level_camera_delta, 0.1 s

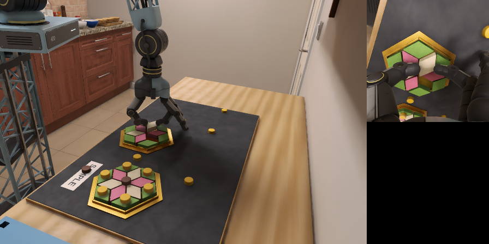R -84 432 810, 0 100 0, 99 0 15, 25, tips 0 -27 158, 30 110 168, 0 22 160, -30 111 168. Camera 478, 2 46 89, 100 -5 0

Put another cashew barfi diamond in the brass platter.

R500507500500500500485t500502499i500501500m500498499r500500500
